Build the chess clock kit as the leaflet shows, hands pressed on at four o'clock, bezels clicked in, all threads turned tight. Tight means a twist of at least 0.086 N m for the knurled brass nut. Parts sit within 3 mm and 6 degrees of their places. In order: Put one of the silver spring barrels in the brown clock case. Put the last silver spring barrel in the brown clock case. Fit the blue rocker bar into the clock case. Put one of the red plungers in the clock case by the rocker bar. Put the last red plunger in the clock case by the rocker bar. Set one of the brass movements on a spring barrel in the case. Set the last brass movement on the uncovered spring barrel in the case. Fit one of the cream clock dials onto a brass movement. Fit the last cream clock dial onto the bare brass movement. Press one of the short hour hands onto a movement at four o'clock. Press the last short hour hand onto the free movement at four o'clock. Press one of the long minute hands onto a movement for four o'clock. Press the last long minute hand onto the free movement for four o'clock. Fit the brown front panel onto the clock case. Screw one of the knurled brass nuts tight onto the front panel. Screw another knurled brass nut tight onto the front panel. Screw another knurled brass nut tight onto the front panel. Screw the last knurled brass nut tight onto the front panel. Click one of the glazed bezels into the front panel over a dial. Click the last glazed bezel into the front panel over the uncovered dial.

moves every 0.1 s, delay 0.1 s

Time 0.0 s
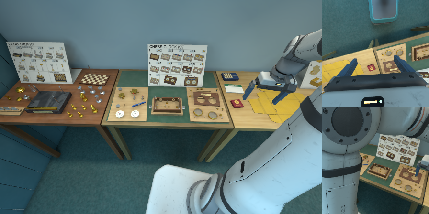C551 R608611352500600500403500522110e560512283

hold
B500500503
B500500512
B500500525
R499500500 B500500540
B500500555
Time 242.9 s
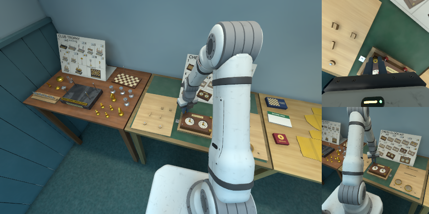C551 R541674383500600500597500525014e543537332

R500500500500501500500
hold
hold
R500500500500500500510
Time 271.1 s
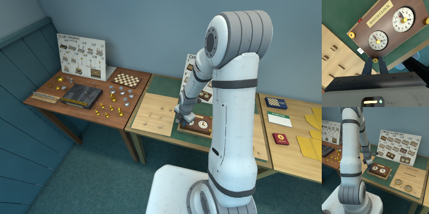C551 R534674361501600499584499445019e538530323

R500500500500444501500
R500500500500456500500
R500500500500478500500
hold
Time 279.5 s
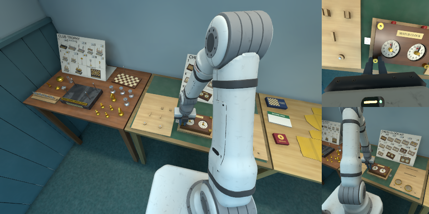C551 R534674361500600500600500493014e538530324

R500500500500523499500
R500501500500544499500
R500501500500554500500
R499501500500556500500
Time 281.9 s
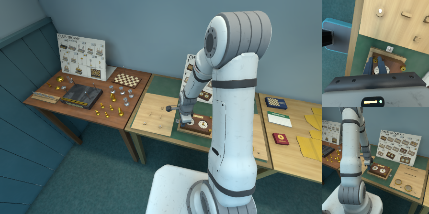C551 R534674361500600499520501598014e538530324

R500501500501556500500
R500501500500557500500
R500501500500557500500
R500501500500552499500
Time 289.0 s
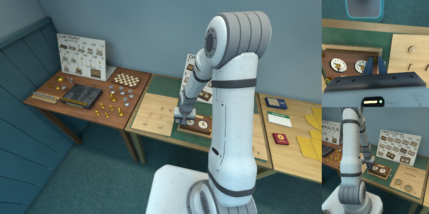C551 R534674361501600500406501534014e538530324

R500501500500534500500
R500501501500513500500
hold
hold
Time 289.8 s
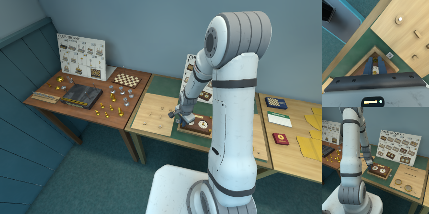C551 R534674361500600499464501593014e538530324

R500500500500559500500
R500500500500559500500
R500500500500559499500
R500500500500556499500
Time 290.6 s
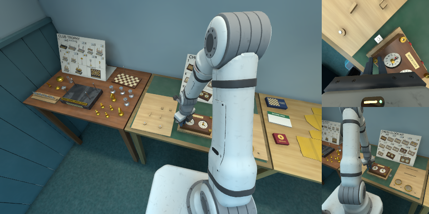C551 R534674361500600500580500560014e538530324

R500500500500500500540
R500500500500500500540
R500500500500500500540
R500500500500500500540
R500500500500500500540
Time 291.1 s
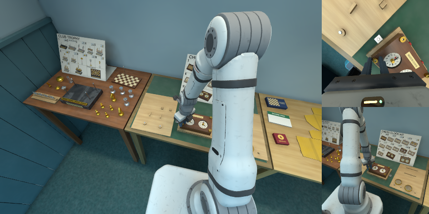C551 R534674361500600500580500560034e538530324

R500500500500500500536
hold
hold
hold
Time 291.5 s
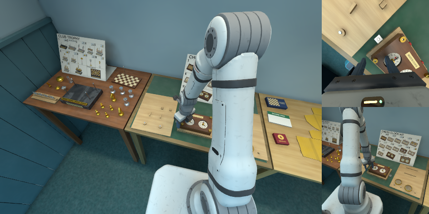C551 R534674361500600500580500560066e538530324

hold
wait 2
R500498500
R503490499
R509482496
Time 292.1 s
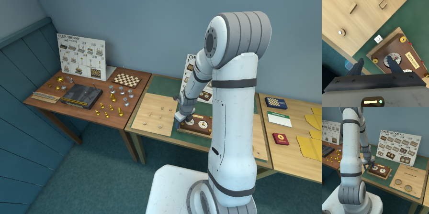C551 R535673361500600500580500560070e539529322

R525482490
R541489485500499500500
R549495483
R550499482500498500500
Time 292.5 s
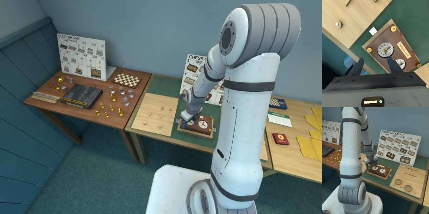C551 R549668355500600500580500560070e548524316

R550500482
R551500482500498499500
R551500482
R551500482499499499500
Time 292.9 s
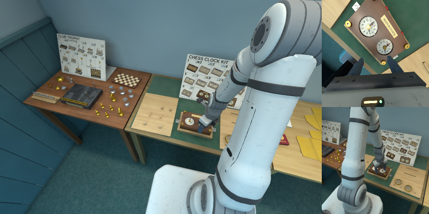C551 R571667348500600500578500563070e560523312

R551500482499498500500
R551500481
R551500481500498499500
R551500482
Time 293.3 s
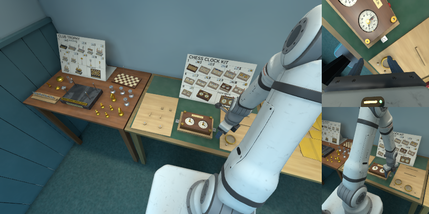C551 R593667339500600500576500565070e573524307

R550500482500499499500
R550502482500498500500
R549507483
R546514485499499499500
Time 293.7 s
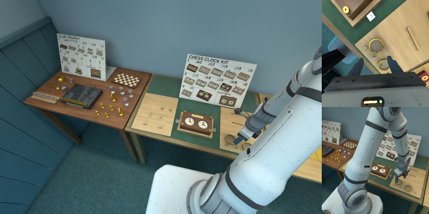C551 R614669332499600500575500566070e585526302

R532521489499499499500
R517523494
R506515498
hold
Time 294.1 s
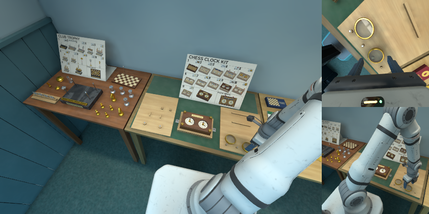C551 R623676328500600499574501567070e595533304

R500500500
hold
R500502500
R499508500
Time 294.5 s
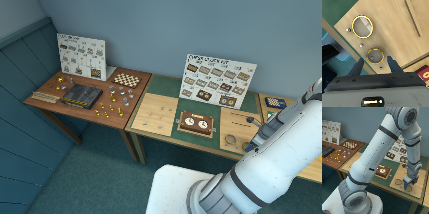C551 R623677328500600499574500567070e595533304

R499515500
R500516500
R500513500
R500507500
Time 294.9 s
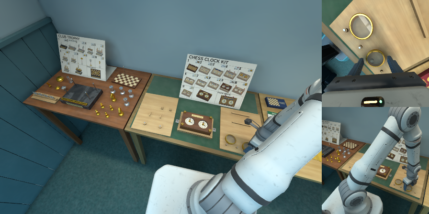C551 R623683328500600499574500567070e598537308

R500502500
hold
hold
hold
R500500500500500500477
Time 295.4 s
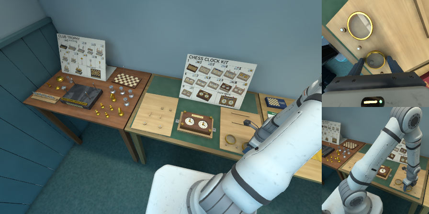C551 R623684328500600499574500567070e599537308

hold
hold
hold
R500498500
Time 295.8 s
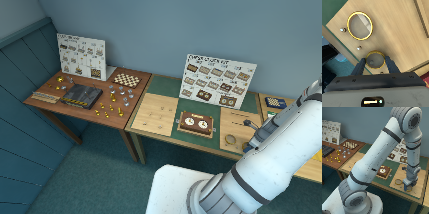C551 R623684328500600499574500567059e599537308

R499488500
R498476501
R490466505
R480462511
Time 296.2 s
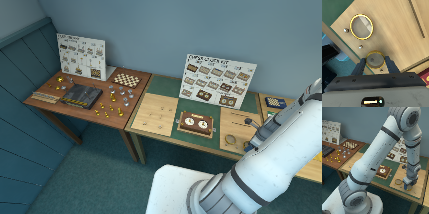C551 R621675329500600500574500567059e592531304

R469471518500499500500
R460484522
R456494525
R454498526500499501500
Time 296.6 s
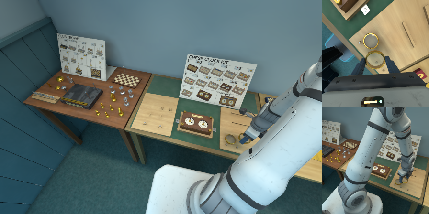C551 R608666337501600499574500568059e579525305

R454500526
R454500526501499501500
R454500526
R454500525500499501500
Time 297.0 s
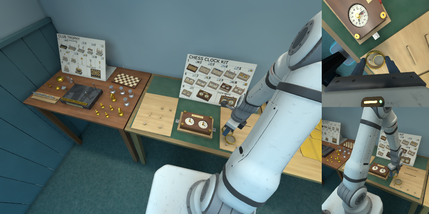C551 R586666350500600500573500569059e568524311

R454502525500498500500
R457505525
R466510520500499501500
R478513513
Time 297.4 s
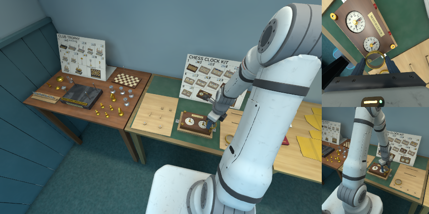C551 R568668359501600499571500570059e559527318

R490509507
hold
hold
R500500499
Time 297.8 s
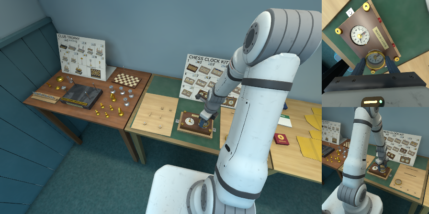C551 R566671361500600499571501570059e557529321

hold
R500502500
R500505500501500499500
R500507500
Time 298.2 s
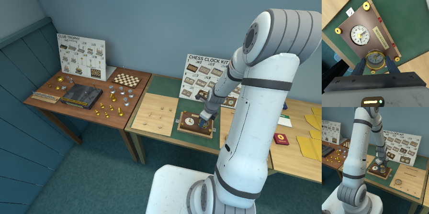C551 R565672361501600500571500570059e557529322

R500508500
R500508500
R500508500
R500508500
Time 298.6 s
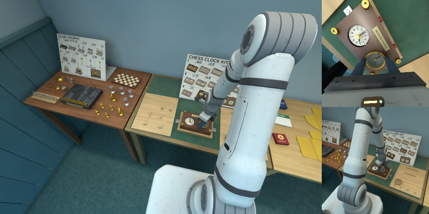C551 R566674362501600500571499570059e558531324

R500510500
R500511500
R500512500
hold
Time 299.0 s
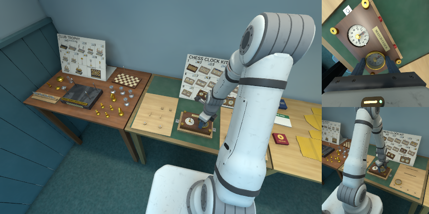C551 R565675362500600500571500570059e558531325

R500509500
R500504500
R500498500
R500497500
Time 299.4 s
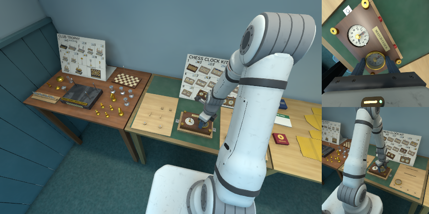C551 R565674361501600500571500570059e558531323

R500497500
hold
hold
R500502500
R500504500
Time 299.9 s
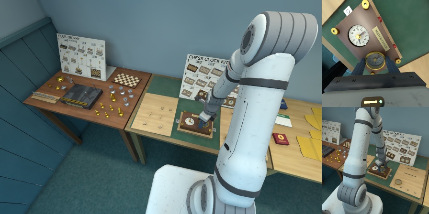C551 R565674361501600500571500570059e558531324

R500503500
hold
hold
R500501500500500500510
R500501500500500500507
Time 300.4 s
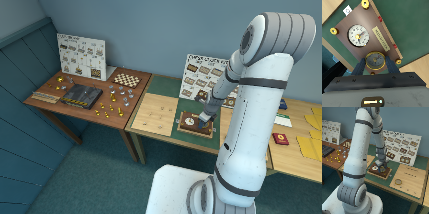C551 R565675361500600500571500570059e558531324

hold
hold
R500499500
R500495500
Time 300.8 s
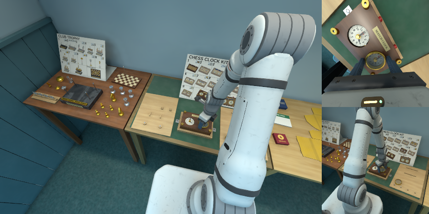C551 R565675361500600500571500570066e558531324

R500492500
R500490499
R500492499
hold
